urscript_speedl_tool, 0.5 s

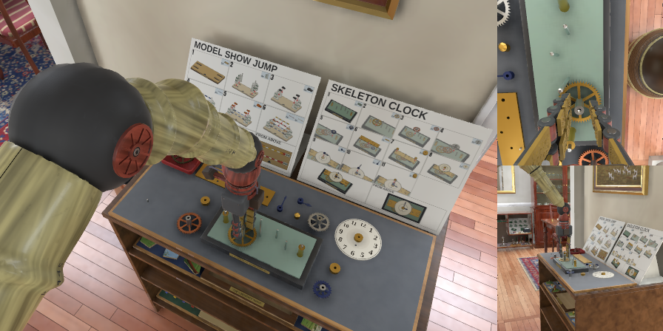R -7 812 479, 0 100 1, -45 1 -89, 27. Base. Camera 895, 1 77 64, 100 -1 0

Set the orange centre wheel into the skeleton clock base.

speedl(in_tool([-0.038, 0.009, -0.086, 0.00, 0.00, 0.00]), a=5)
rq_move(202)
set_base([0.000, 0.000, 0.000])
